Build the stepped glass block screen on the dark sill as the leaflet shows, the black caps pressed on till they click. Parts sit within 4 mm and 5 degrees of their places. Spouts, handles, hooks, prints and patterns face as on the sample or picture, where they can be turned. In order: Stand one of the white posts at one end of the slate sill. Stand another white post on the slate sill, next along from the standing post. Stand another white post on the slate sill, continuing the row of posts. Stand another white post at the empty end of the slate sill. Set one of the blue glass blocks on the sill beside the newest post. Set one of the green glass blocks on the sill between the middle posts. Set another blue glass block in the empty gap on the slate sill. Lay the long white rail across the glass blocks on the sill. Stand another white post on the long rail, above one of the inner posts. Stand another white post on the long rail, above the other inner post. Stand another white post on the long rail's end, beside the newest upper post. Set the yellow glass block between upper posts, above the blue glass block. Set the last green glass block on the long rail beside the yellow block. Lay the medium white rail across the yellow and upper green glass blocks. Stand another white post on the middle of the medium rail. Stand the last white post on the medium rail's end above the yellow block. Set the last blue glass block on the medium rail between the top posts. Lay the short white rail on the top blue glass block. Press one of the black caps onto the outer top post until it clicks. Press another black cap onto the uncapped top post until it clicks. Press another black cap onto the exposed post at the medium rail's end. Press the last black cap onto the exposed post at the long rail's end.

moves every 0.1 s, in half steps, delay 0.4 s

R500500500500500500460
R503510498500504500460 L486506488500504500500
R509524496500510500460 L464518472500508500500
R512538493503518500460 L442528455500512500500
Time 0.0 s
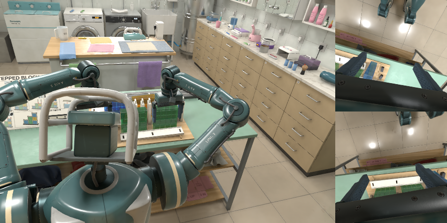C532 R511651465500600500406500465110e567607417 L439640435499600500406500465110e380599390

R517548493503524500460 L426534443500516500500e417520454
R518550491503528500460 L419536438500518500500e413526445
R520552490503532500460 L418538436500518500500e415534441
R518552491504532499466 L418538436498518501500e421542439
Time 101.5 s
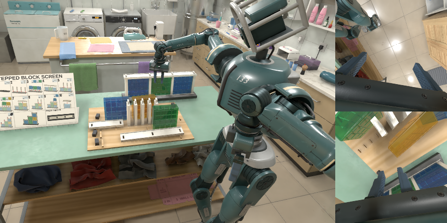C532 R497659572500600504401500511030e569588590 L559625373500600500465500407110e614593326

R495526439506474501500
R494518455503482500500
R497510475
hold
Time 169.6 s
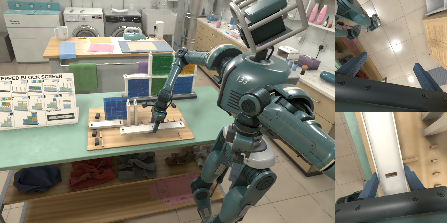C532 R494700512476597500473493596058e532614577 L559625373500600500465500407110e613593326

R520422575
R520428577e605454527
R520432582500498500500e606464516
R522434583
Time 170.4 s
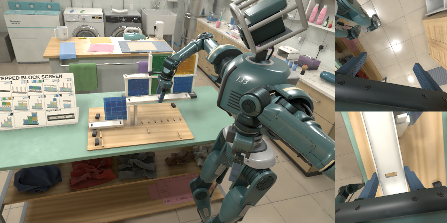C532 R500663537476597498472495596058e565593590 L559625373500600500465500406110e613593326

R523442592498500501500e565496484
R523444592e549504486
R524444594499498498500e535506490
R523448592499498498500
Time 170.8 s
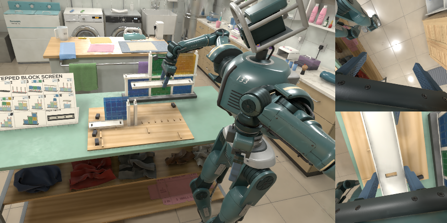C532 R504650556476597497472496596058e585587589 L559625373500600500465500407110e614593326

R521450593
R523452595500500500500
R523454599498500501500
R521460599e486500505
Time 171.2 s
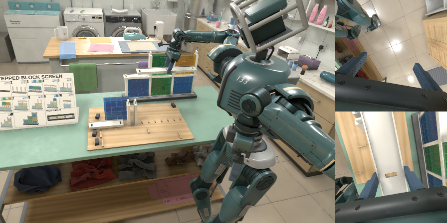C532 R508639574476597495472498596058e597587587 L559625373500600500465500407110e613593326

R520466602500500500500e479502508
R519478603e468498511
R517488607500500500500e459496512
R515498605e455500513
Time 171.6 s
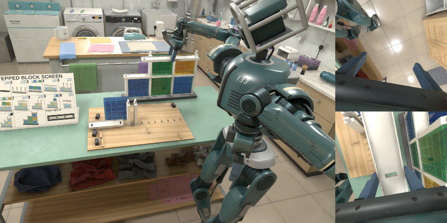C532 R513628598476597493471499596058e599586586 L559625373500600500465500407110e613593326

R512504598e448502513
R509510573
R506512548
R502508523502500499500
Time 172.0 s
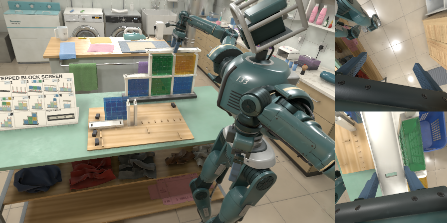C532 R517622621476597492470500596058e593586588 L559625373500600500465500407110e613594326

hold
R500500500
hold
hold
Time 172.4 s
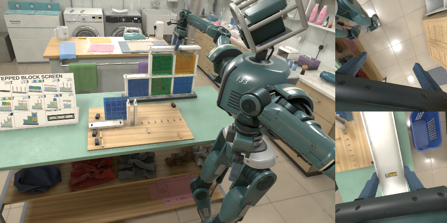C532 R519624637476597492470500596058e584587590 L559625373500600500465500407110e613593326

R500504500
R500508500
R500510500498500501500
R500510500
R500510500
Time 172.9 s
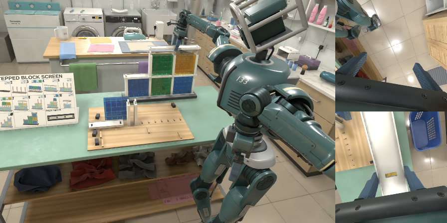C532 R519624638477597493470500596058e583587590 L559625373500600500465500407110e613593326

R500510500
R502510499
R502510499
R500510500
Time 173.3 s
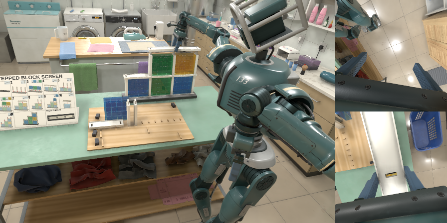C532 R519627639476597492470501595058e583588590 L559625373500600500465500407110e613593326

R500510500
R500510500
R500510500
R500510500
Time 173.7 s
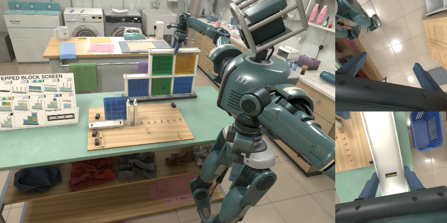C532 R519629638476597492470501595058e584588590 L559625373500600500465500407110e613593326

R500510500
R500510500
R500510500
R500508500
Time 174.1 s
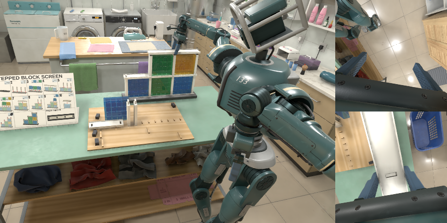C532 R519632638476597492470501595058e584589590 L559625373500600500465500407110e613593326

hold
hold
hold
R500504500500500500512
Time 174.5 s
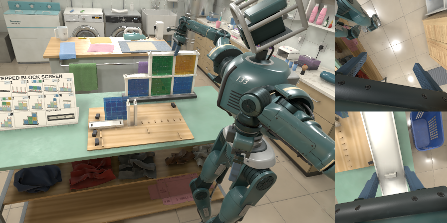C532 R519634638476597492470501596058e585589590 L559625373500600500465500407110e613593326

hold
hold
hold
R500490500
R500472500
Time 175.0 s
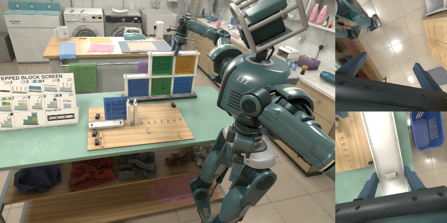C532 R519634638476597492471501596060e585589590 L559625373500600500465500407110e613593326

R499458498500502500500
R496454495500504500500
R493462488499506498500
R486472478499508498500e502498499
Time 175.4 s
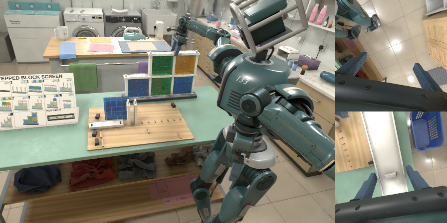C532 R519633638476597492471501596070e585589590 L559625373500600500465500407110e613593326

R476482463502512499500
R461490444502520499500
R451498427499526498460
R447508417499532498500
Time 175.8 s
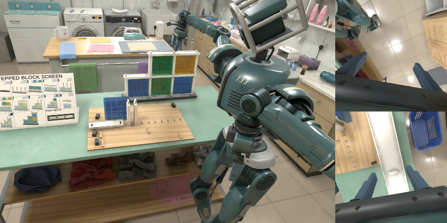C532 R518624637476597493474501597070e584586590 L559625373500600500465500407110e613593326

R444516414500536497500
R444522414499538498500e487498502
R445526419499538498500e476504505
R448532422499538498500e469504505
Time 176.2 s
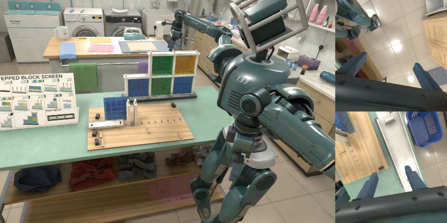C532 R509623623477597497490501600059e586586589 L559625373500600500465500407110e613593326

R450534425499538498500e462504506
R452534428498538497500
R453536430498538497500
R455538432499540498500
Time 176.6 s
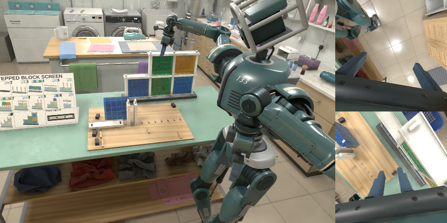C532 R498628604479598504518500598030e584585589 L559625373500600500465500407110e613593326

R456540433499540498500
R455542432497538500500
R455544432497538500500
R455546432499538498500
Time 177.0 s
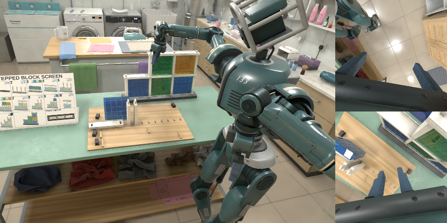C532 R488635588483598509545500589030e574586590 L559625373500600500465500407110e613593326

R453548430499538498500
R451550427497540500500
R448552426497540500500
R449554423497536500500
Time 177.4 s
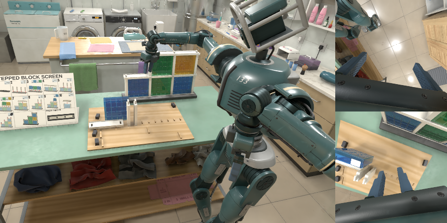C532 R479644573487598512569500573030e560591590 L559625373500600500465500407110e613593326

R448554422497534500500
R450552425499530498500
R455546432499526498500
R465536446498518501500e456522463
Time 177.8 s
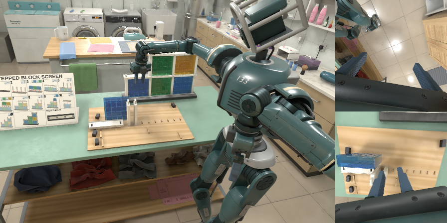C532 R468655557491599514587501550030e542601585 L559625373500600500465500407110e613593326

R478522467498510501500
R489508485
R498502497500502500500
hold
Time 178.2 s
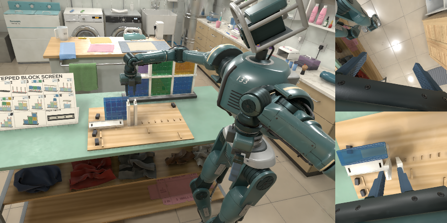C532 R459664542495599514595500532030e526611574 L559625373500600500465500407110e614593326

hold
R501518502
R501538502
R500552500
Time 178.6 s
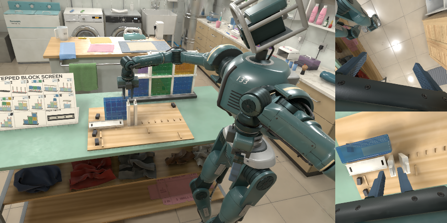C532 R456667538496599514596500527030e523612570 L559625373500600500465500407110e613593326

R500556500
R502548499
R500534500501500502470
R500518500
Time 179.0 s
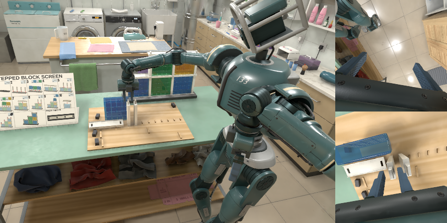C532 R456671538496599514596500527030e523613570 L559625373500600500465500407110e613593326

R500508500
hold
hold
hold
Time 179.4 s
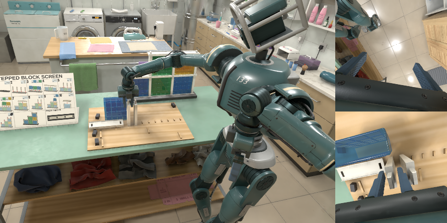C532 R456681538495599514596501527030e523617569 L559625373500600500465500407110e613593326

hold
R500480500
R500456500
R500430500
R500410500
R500398500
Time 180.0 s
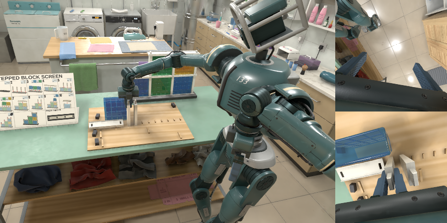C532 R456682538495599514596501527015e523617569 L559625373500600500465500407110e613593326

R501398502499500498500
R504394505
R509394508
R521400522
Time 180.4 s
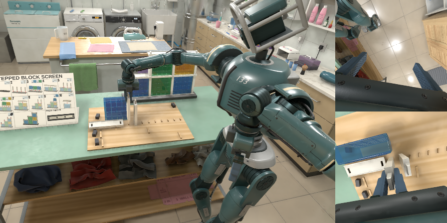C532 R456668538495599514596501527015e523613571 L559625373500600500465500407110e613593326

R533410535
R547424550
R557440560
R565458569500498500500
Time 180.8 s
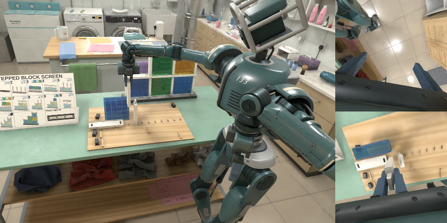C532 R457645539495599514596501527015e522606572 L559625373500600500465500407110e613593326

R569472573
R570478578
R565476579
R561472579
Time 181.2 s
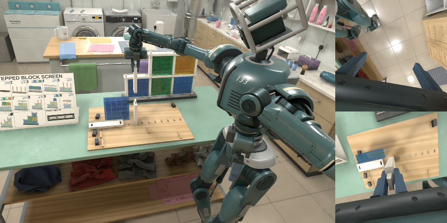C532 R466628550495599514596501527015e530601578 L559625373500600500464500407110e613593326

R558468579
R555464581
R553458583
R550456582
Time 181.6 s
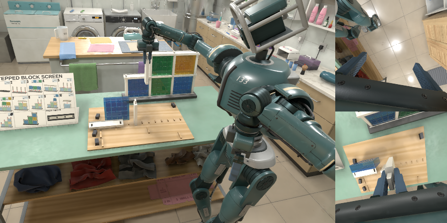C532 R481623567495599514596501528015e549595587 L559625373500600500465500407110e613593326

R548454582e543476501
R545450581e540464498
R544448580502498499500e531454495
R541448579e530448490
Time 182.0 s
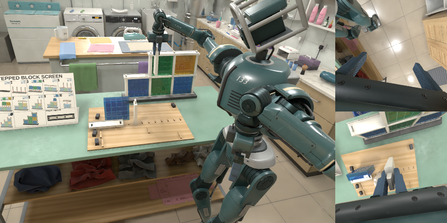C532 R493616585496599513596501528015e563591590 L559625373500600500465500407110e613593326

R539446580e527438485
R540446582500500500500e519432481
R542446584e508428477
R540450582e497428472
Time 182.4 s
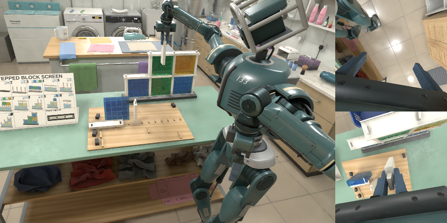C532 R503605603496599513596500528015e572584590 L559625373500600500465500407110e613593326

R539456580e484436472
R538474579e477458479
R531500566e478488491
R518524541e496508501
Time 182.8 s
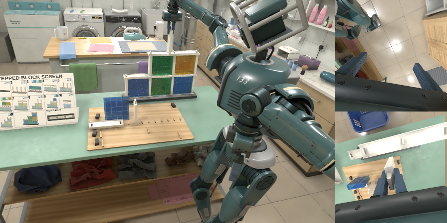C532 R512594622497599512596500528015e576570586 L559625373500600500465500407110e613593326

R505538514
R501528502
R502510499500498500500
hold
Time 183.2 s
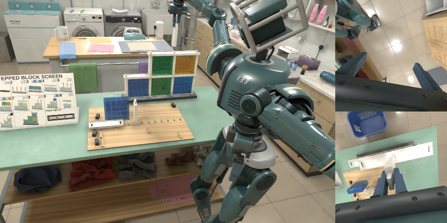C532 R520589638496599512596500528015e571561582 L559625373500600500465500407110e613593326

hold
hold
R500504500
R500510500503502500500
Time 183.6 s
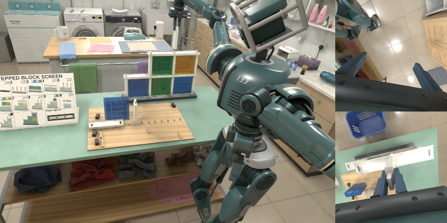C532 R520594640497599512596500528015e573563583 L559625373500600500465500407110e613593326

R500512500
R502510499
R500510500
R500510500503498500500
R500512500
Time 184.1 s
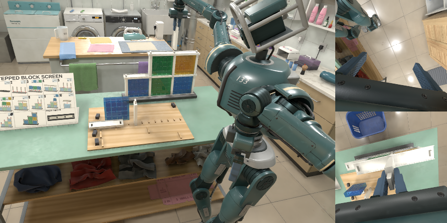C532 R520596640496599513596500528015e574563583 L559625373500600500465500407110e613593326

R502510499500500500500
R500510500
R500512500
R500512500
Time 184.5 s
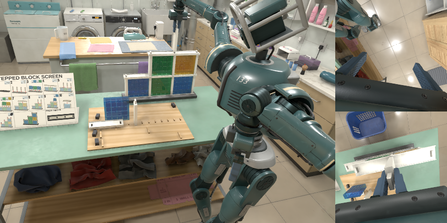C532 R520598640496599514596500528015e576564584 L559625373500600500465500407110e613593326

R500510500
R500508500
hold
hold
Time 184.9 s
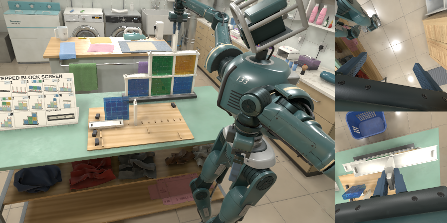C532 R520600640496599514596500528015e577565584 L559625373500600500465500407110e613593326

R500504503
hold
R500500500
hold
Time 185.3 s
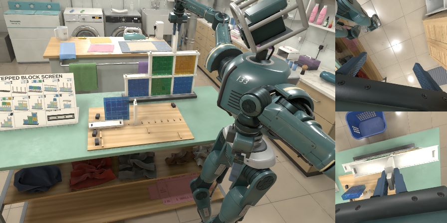C532 R520602640496599514596500528015e577566584 L559625373500600500465500407110e613593326

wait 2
R500502500500500500514
R500502503
R500504503
hold
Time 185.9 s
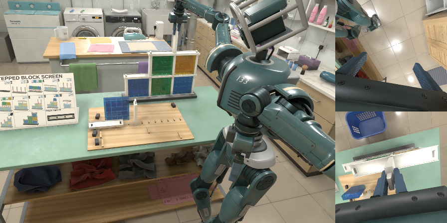C532 R520602640496599514596500528015e577566584 L559625373500600500465500407110e613593326

R500496500
R500474500
R500452500
R499438498
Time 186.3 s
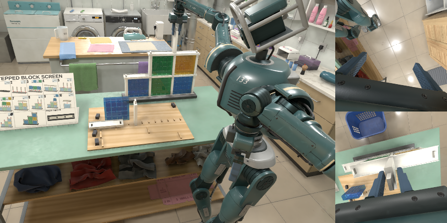C532 R520602640496599514596500529029e577566585 L559625373500600500465500407110e613593326

R496436495
R492448489
R486466481
R478480467
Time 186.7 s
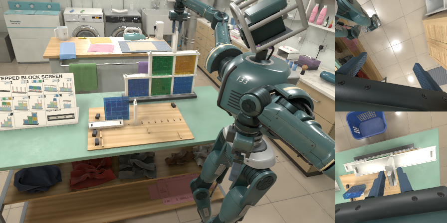C532 R520597640496599514596500528029e575564584 L559625373500600500465500407110e613593326

R467490452
R456506433
R445522419
R442532414
